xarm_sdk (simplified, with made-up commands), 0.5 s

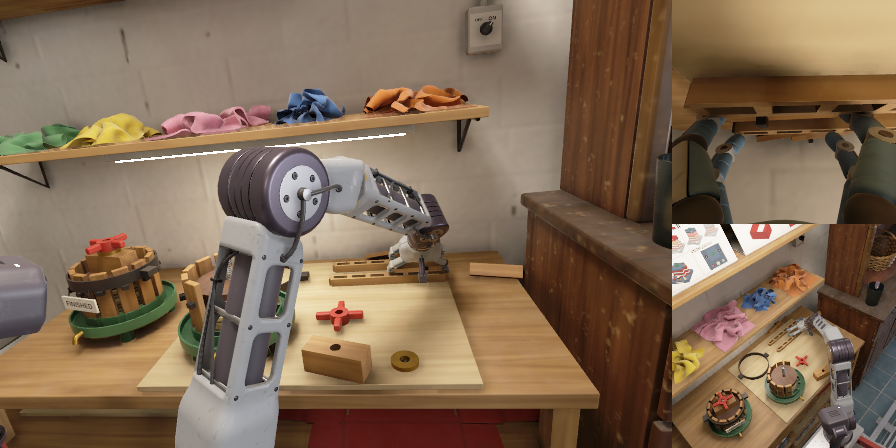R 874 -297 37, 71 3 -70, -3 100 1, 117, tips 18 -68 147, 18 65 146, -18 57 149, -18 -55 149. Base. Camera -54 -240 458, 94 14 -31, 11 -99 -11
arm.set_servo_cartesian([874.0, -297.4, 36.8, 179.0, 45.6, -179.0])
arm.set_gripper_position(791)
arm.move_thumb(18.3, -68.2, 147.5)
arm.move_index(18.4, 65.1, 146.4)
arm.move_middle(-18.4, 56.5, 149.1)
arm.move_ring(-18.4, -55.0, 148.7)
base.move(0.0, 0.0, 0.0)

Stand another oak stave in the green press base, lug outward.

arm.set_servo_cartesian([874.0, -297.5, 64.4, 179.5, 45.6, -178.4])
arm.set_gripper_position(677)
arm.move_thumb(18.3, -52.9, 148.6)
arm.move_index(18.4, 42.1, 148.4)
arm.move_middle(-18.4, 42.5, 148.9)
arm.move_ring(-18.4, -41.5, 148.6)
